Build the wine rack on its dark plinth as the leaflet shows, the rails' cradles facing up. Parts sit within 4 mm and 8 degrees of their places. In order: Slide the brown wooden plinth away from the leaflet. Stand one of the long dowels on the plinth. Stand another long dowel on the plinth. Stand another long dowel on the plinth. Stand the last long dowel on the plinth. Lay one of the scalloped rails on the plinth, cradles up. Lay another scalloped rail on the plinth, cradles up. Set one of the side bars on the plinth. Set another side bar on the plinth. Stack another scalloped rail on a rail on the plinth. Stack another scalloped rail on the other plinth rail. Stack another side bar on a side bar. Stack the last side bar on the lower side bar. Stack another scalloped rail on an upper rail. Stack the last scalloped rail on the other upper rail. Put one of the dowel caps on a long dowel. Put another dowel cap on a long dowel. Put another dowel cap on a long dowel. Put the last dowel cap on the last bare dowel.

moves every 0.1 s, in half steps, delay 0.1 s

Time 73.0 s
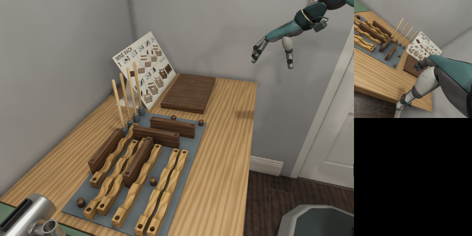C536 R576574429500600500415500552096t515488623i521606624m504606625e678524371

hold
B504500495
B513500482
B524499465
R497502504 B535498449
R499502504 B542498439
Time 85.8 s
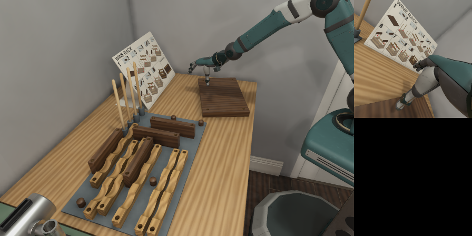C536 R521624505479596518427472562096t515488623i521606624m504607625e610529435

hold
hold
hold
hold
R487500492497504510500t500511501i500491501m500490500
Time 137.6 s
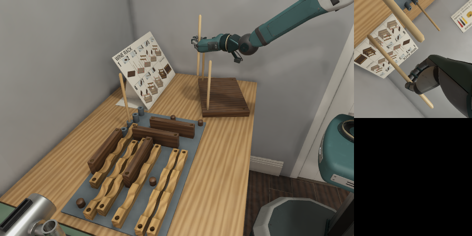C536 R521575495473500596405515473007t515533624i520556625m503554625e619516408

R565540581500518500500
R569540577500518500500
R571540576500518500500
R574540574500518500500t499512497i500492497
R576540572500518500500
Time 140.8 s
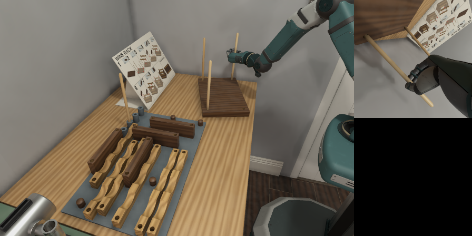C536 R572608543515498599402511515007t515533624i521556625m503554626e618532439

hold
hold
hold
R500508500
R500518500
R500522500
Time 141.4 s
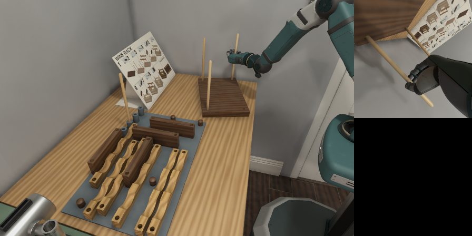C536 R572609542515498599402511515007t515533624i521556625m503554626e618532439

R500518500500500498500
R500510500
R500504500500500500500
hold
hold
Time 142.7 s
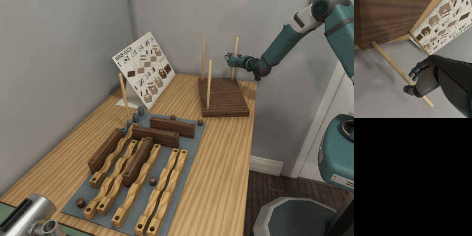C536 R572613542515498599402512515030t515523624i521568625m503567626e617535441

hold
hold
R501498492m501500499
R504494476500498500500
R506492460
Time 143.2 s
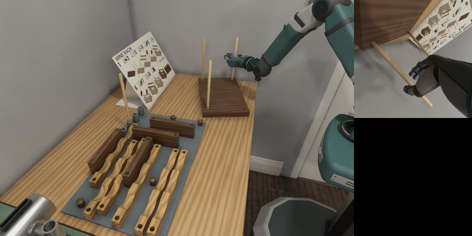C536 R573613540514498599402512514030t515524624i521569625m504570625e617533440

R508490449500498500500
R508490449500496500500
R509492455
R507494469500498500500
R504498486
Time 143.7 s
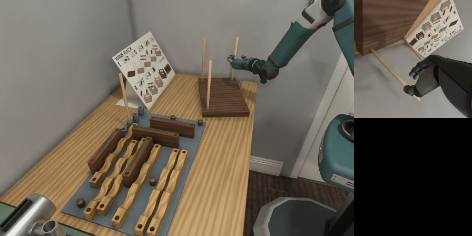C536 R575611529512498599401512512030t515524624i521569625m504570625e619528435

hold
hold
hold
R479478491500496500500t500495500i500505500m500505500
R458456482500492500500
R443442473500488500500
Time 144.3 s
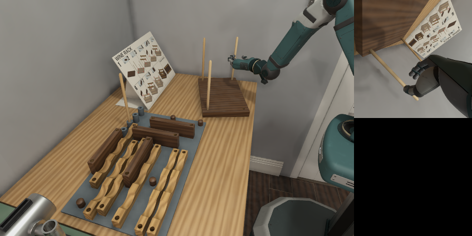C536 R573609527511498599401512511032t515524624i521570625m504571625e619526432

R434434470500486500500
R428428467500486500500
R428426465500486500500
R428428467498486500500
R426430467498486500500
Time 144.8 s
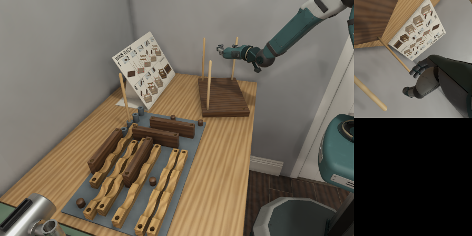C536 R556591519499498600401512499040t515520624i521574625m504575625e621519420

R426428467500486500500
R426428467500486500500
R426428467500486500500
R428428465500486500500
R428428465500486500500
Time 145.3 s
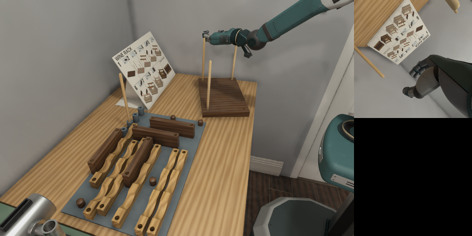C536 R534569510485499599402512485040t515520624i521574625m504575625e623515409

R426430465500486500500
R423434462500486498500
R421442458500486500500
R421462450500484500500
R418484441500484500500
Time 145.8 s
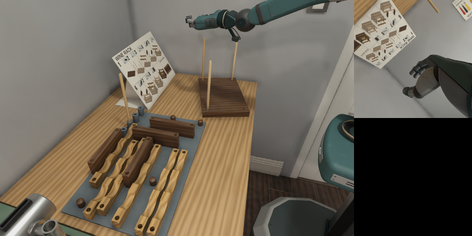C536 R514552500473499596405513473040t515520624i521574625m504575625e620515406

R421512433500484500500
R430536431500484500500
R438554432500484500500
R443564433500486500500
R447568433500486500500
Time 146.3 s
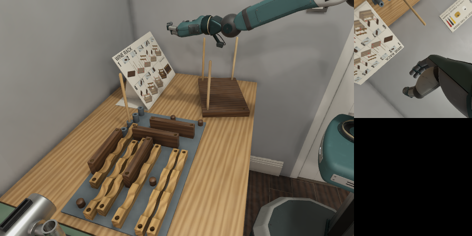C536 R494560482459500591409513460040t515520624i521574625m504575625e611518406

R447568433500486500500
R447568435500486498500
R447568435500488498500
R447568435500488500500
R447568433500488500500
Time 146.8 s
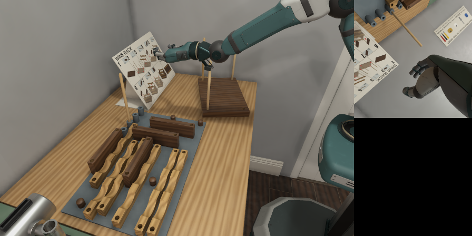C536 R480578465449500586415514449040t515520624i521574625m504575625e599525406

R449568434500488500500
R449566436500488500500
R447568435500488500500
R447568433500488500500
R449568434500488500500
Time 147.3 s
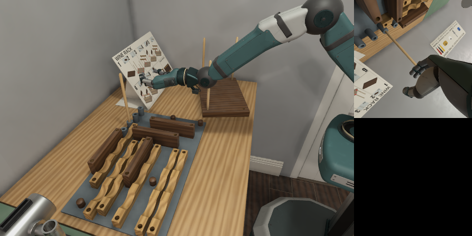C536 R467595450440500580421514441040t515520624i521574625m504575625e588533405

R451564436500488500500
R458554445500490498500
R468542459500492500500
R484522475
R495506491500498500500
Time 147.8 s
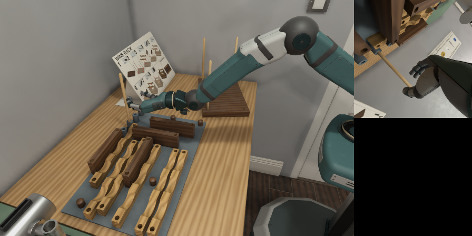C536 R455611435433500575426514434040t515520624i521574625m504575625e577545402

R501500496
R500500498
hold
hold
R482500511500502500500
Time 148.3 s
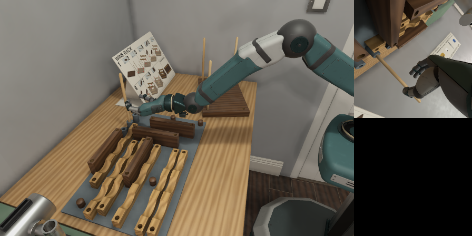C536 R455612434433500574427514433040t515520624i521574625m504575625e577546401

R464502523
R457502528500502500500
R462500525500502500500
R464500523500502500500
R467502519
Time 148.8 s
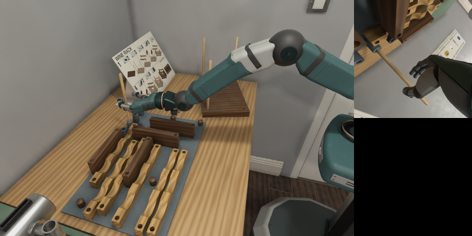C536 R444612441434500576425514435040t515520624i521574625m504575625e572555404

R480502511
hold
hold
hold
R500500498500500500500t500506500i500495500m500496500
hold
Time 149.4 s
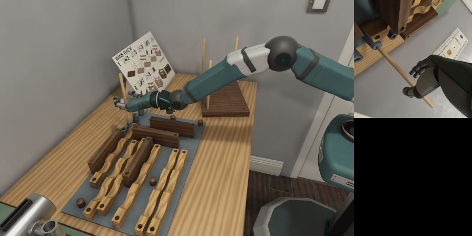C536 R442612442435500576425514435040t515520624i521574625m504575625e571557404

Ri500495500m500496500
Rt500504500i500495500m500496500
Rt500504500i500495500m500496500
Rt500504500i500495500m500496500
Rt500504500i500495500m500496500
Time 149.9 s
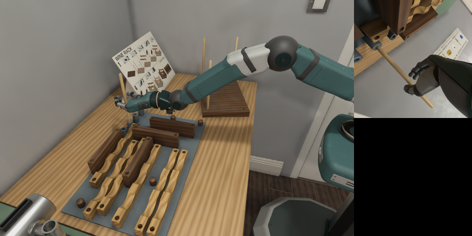C536 R442612442435500576425514435025t515527624i521566625m504568625e571557404

Rt500504500i500495500m500496500
Rt500504500i500495500m500496500
Rt500504500i500495500m500496500
Rt500504500i500495500m500496500
Rt500499500i500499500m500496501
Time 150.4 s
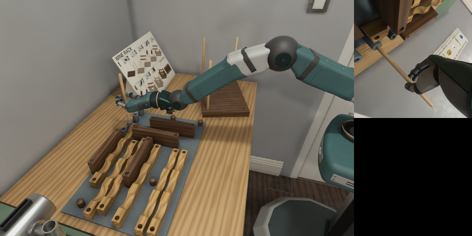C536 R442612442435500576425514435012t515533625i521559626m504561625e571557404

Rm500496500
Ri500500499m500495500
Rm500495500
Rt500501500m500495500
Rm500497500
